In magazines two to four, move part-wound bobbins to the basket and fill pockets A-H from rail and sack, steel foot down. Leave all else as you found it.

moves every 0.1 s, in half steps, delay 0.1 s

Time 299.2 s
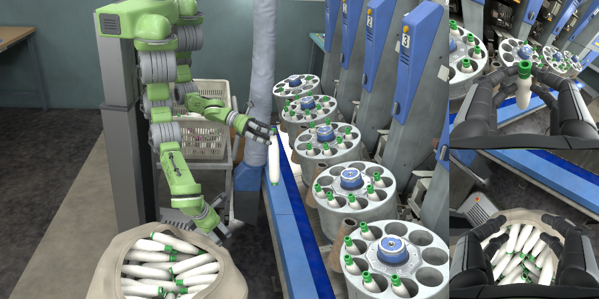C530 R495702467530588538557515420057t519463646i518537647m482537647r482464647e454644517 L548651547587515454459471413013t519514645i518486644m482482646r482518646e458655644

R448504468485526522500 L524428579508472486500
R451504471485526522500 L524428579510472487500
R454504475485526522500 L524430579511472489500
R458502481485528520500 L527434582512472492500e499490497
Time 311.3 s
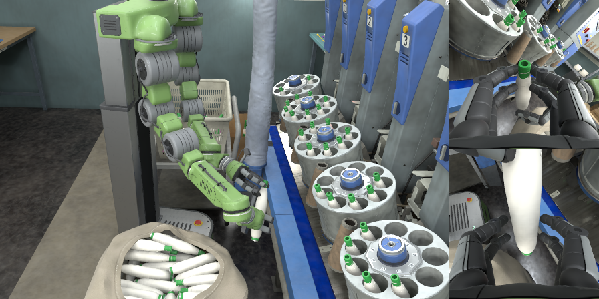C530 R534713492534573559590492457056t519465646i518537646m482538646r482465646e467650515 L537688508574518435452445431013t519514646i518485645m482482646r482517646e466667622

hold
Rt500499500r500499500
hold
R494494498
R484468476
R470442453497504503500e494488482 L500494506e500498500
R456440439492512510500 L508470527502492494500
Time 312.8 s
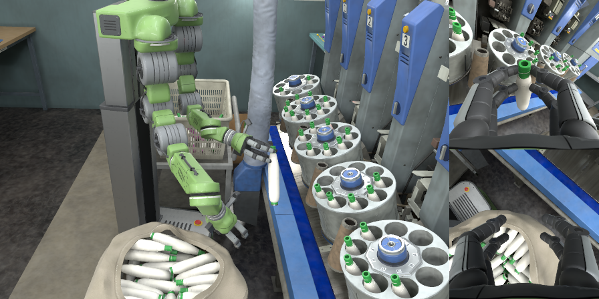C530 R507702464530589534569505428058t519463646i518537647m482537647r482463647e457645514 L546662532589513456464462415013t519514646i518485645m482482646r482517646e463662632

R442504472491528518500 L517432563510482491500
R443506476491528518500 L517434563512482492500
R446504480491528518500 L518434561512482492500
R449502483491530516500 L518434561512482492500
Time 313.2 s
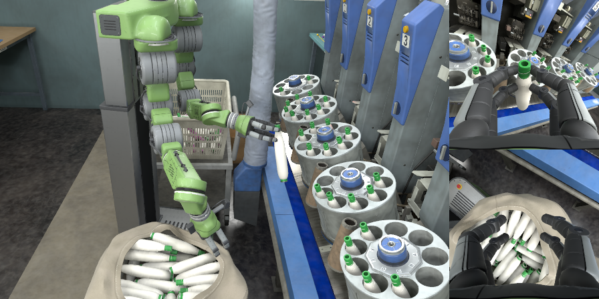C530 R494703457523595522551508414058t519463646i518537647m482537647r482463647e454645517 L551648546594511469473472408013t519514646i518485645m482482646r482517646e462659635

R449500488491530516500 L517434563512482492500
R451496493491530516500 L518438566513480495500
R455490499491528516500 L519442569515480495500
R461484510491528518500 L520446571515480495500
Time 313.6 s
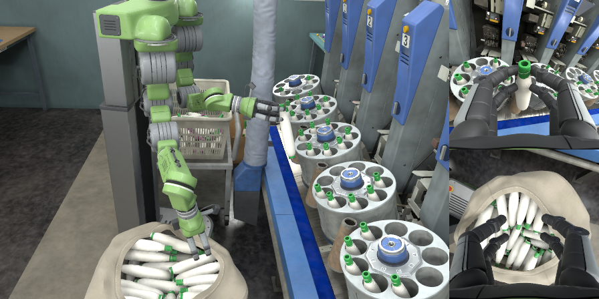C530 R483703455516598512529507404058t519463646i518537647m482537647r482463647e452646522 L555634560598509483485483403013t519514646i518485645m482482646r482517646e462655636

R467480521491528518500 L526458573517480496500
R477476536488526519500 L534478575519478497500
R484476543488524519500 L536500569518478499500
R490484528494514510500 L523504544512486498500
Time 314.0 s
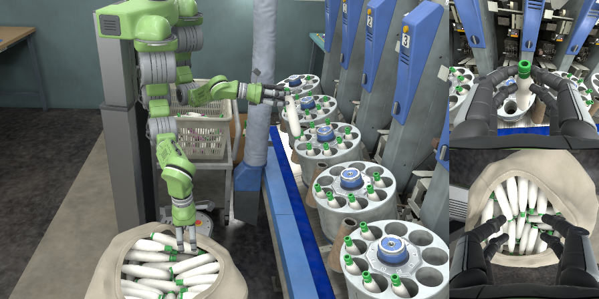C530 R476699460504600501507501400058t519463646i518537647m482537647r482463647e449644533 L562627576600508499500497400013t519514646i518485645m482482646r482517646e462653637

R495494511498504504500 L507500516
L499500502500500500500
hold
hold
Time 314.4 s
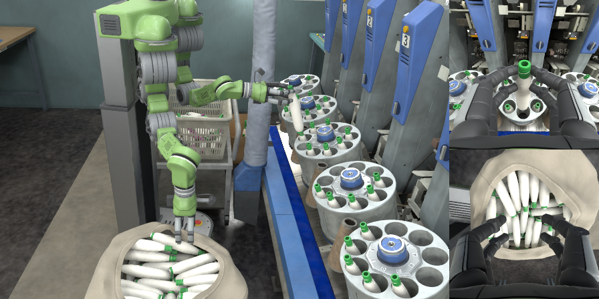C530 R475698462500600499503499400058t519463646i518537647m482537647r482463647e449644534 L564628580600508503503500400013t519514646i518485645m482482646r482517646e462653637

R499498502
hold
hold
R499498502
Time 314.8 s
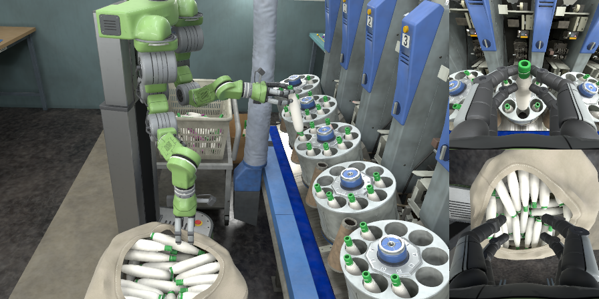C530 R475698462500600499503499400058t519463646i518537647m482537647r482463647e449644534 L564628580600508503503500400013t519514646i518485645m482482646r482517646e462653637

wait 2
R487520538496492498500 L511534500
R474542569492482494500 L523568501500498500500
R474558574490478494500 L528576505
R479570563490480494500 L526574504
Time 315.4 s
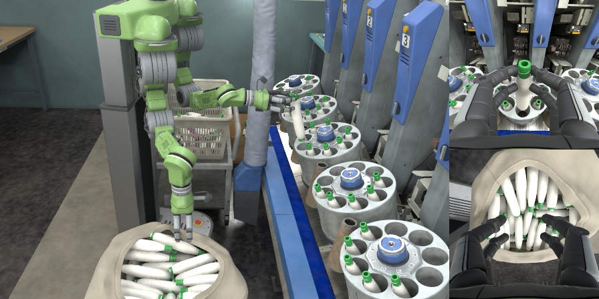C530 R472706473504600494514494401058t519463646i518537647m482537647r482463647e443648549 L569639580600508504504500400013t519514646i518485645m482482646r482517646e462656637

R486584544490480494500 L525576502
R493590527492480494500 L528580501
R498590514491482496500 L530584501
R502586505491484496500 L530584501
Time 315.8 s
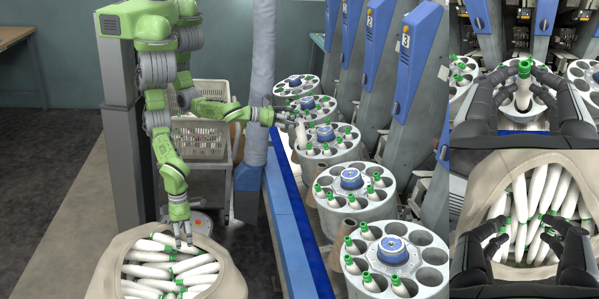C530 R470725480509599488528486405058t519463646i518537647m482537647r482463647e440654559 L575657580600508504504500400013t519514646i518485645m482482646r482517646e463661636

R504574500495488496500 L527580503
R504558495497492497500 L524574504
R503532497496496498500 L520560504
L514544502
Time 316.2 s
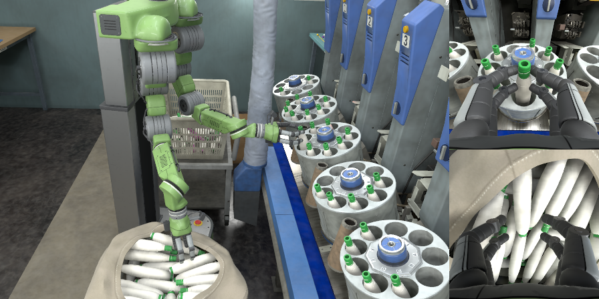C530 R471738479512598486534483408058t519463646i518537647m482537647r482463647e440658559 L581674580600508504504500400013t519514646i518485645m482482646r482517646e466664634

L506524500
R497498501
hold
hold
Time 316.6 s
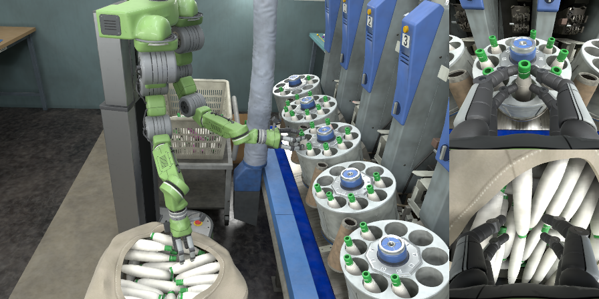C530 R471738479512598486534483408058t519463646i518537647m482537647r482463647e440658559 L582677580600508504504500400013t519514646i518485645m482482646r482517646e466665633

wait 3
R500500500
hold
hold
R507538503515500500500t500503500i500497500m500497500r500503500 Lt500489495i500514495m500520492r500483493
R516572504530502500500t500505500i500495500m500495500r500505500 Lt500496499i500505499m500507498r500494498
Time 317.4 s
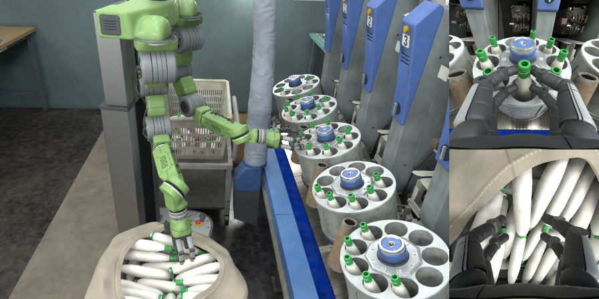C530 R472741480512599490534487407057t519464646i518537647m482537647r482464647e441659556 L582677581600508504504500400013t519514646i518485645m482482646r482517646e466665633

R512566503528502501500i500495500m500495500 Lt500501500i500499500m500499500r500501500
R506544502517500501500t500504500i500495500m500495500r500505500 Lt500501500i500499500m500499500r500501500
R502528505t500502500i500501501 Lt500502500i500498500m500498500r500501500
Rt500506499i500499501m500494500r500508498 Lt500502500m500498500r500502500
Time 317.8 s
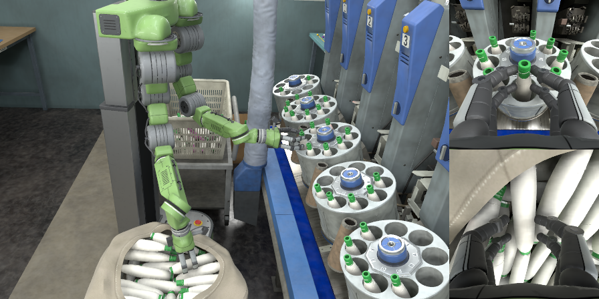C530 R474749479513599502533498406037t519470646i518523644m482529645r482469647e444662547 L582677581600508504504500400018t519517646i518483646m482480647r482519647e466665633

Lt500507500i500494500m500495500r500506500
Rt500500501i500509503m500502502r500500501 Lt500508500i500492500m500494500r500507500
Ri500510505m500504503 Lt500507500m500496500r500505500
Rt500497501i500512505m500506503r500496501
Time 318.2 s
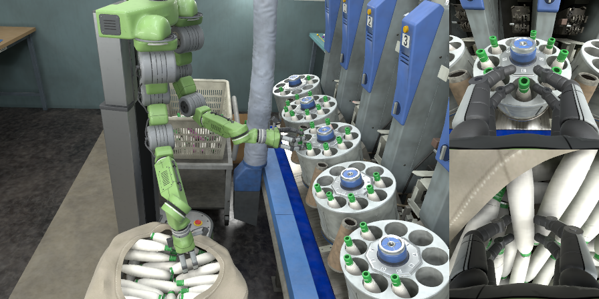C530 R474750479513599502533498406035t519471647i518523643m482526645r482472647e444662547 L582677581600508504504500400032t519524647i518476646m482475647r482525647e466665633

Rt500499500i500513506m500506503r500499500 L501500498i500498501
Ri500513505m500506502 L502502496
Ri500514505
Ri500514505m500505502
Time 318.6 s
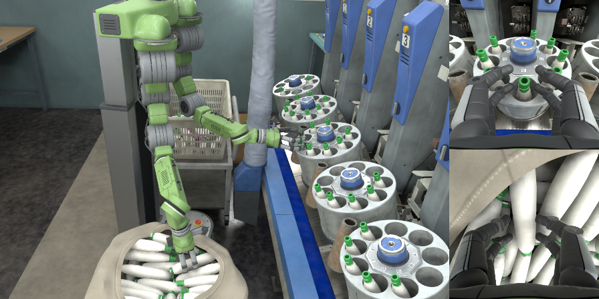C530 R474750479513599502533497406039t519470647i518526645m482528647r482470647e444662547 L582677581600508504504500400036t519526646i518474647m482474647r482526647e467665633

Ri500515505m500505502
Ri500515504
Rt500503500i500507502m500499501r500503500 L502500496
R500522506t500509500i500502501m500491500r500509500
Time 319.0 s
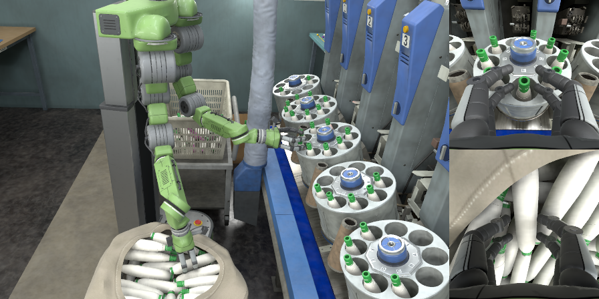C530 R474749480513599501533497406041t519471647i518528647m482530647r482471647e444662547 L582677581600508504504500400036t519526646i518474647m482474647r482526647e467665633

Rt500502500i500497500m500496499r500503500
Rt500505498i500489498m500489497r500509497
Rt500510495i500481494m500481493r500516493
Rt500516493i500475491m500475490r500524490
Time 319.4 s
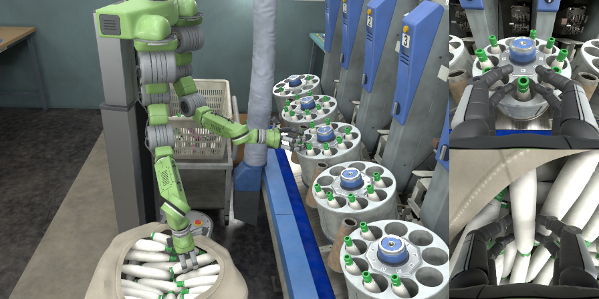C530 R475750479513599502533497406032t519475646i518523645m482525646r482476646e445662547 L582677580600508504504500400036t519526646i518474647m482474647r482526647e467665633

Rt500516494i500477492m500476491r500523491
Rt500515495
hold
hold
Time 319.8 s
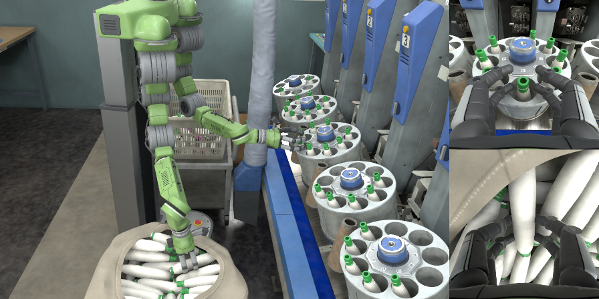C530 R475750479513599502533498406031t519476645i518523644m482524646r482476645e445662546 L582677580600508504504500400036t519526646i518474647m482474647r482526647e467665633

hold
R493484497498500516500 L492480499t500503500i500497500m500497500r500503500
R487454484490500530500 L486460498t500509500i500491500m500491500r500509500
R489436469484500533500 L481452499497502501500r500509500
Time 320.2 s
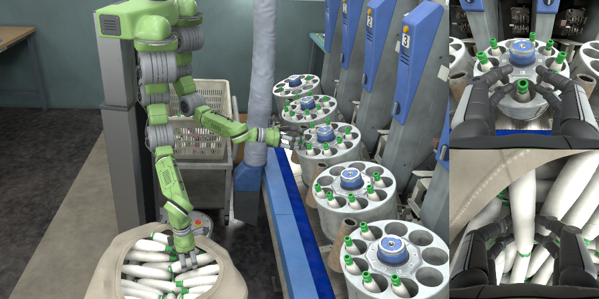C530 R473746477502600499533498406031t519476645i518523645m482524646r482476645e444661547 L581673580600508504504500400041t519529647i518472647m482472647r482528647e466664634

R485436472487500531500 L477450497496504500500
R484440472490500530500 L472454490493508501500
R483444469492500525500 L466462482490512504500
R477450462496500516500 L466476477487514505500
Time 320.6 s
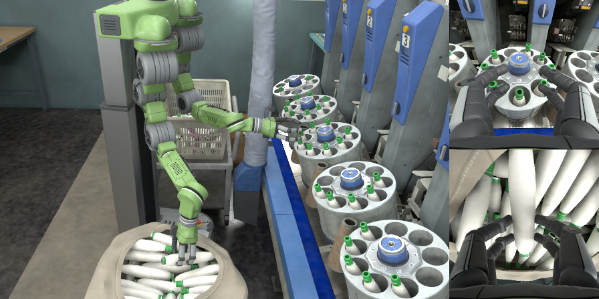C530 R469733470481598490534497406031t519476645i518523645m482524646r482476645e445658543 L575663577599510498498495400053t519534646i518466647m482466647r482535647e462662637

R472456458 L467490471486514507500
R471458455502500501500 L468502467486514507500
R473458456506496496500 L466510467488516508500
R488468467514492486500 L467514465489516511500
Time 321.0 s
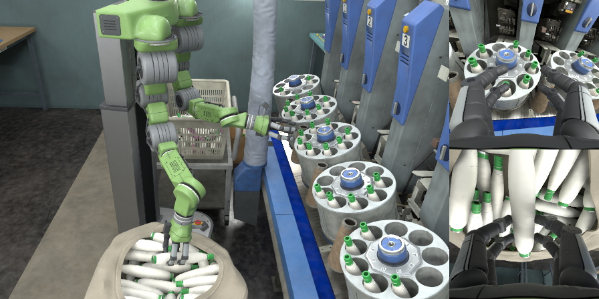C530 R463723461479597492535500406031t519476645i518523645m482524646r482476645e448656537 L567663570598515486488484402053t519534646i518465647m482466647r482535647e460661640

R508482482524488479500 L468516463489516511500
R532496502526486478500 L468518463489516511500
R550506521525484476500 L468520463489516511500
R564504535525484476500 L468520463489516511500
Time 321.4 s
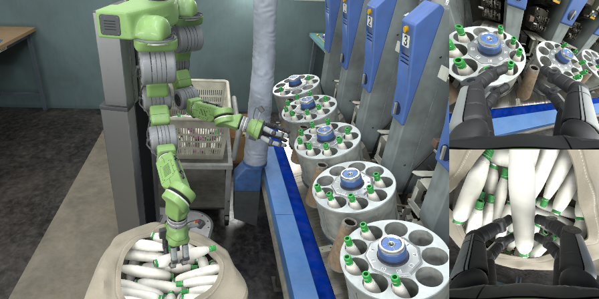C530 R469722461496600509545510411031t519476645i518523645m482524646r482476645e450653529 L560667561594521473478475406053t519534646i518465647m482466647r482535647e459661642

R571498542525484476500 L465520464491516511500
R576494547523482475500 L465520464491514511500
R579490550523482475500 L467520465489514511500
R579488554523484475500 L467522465489516511500
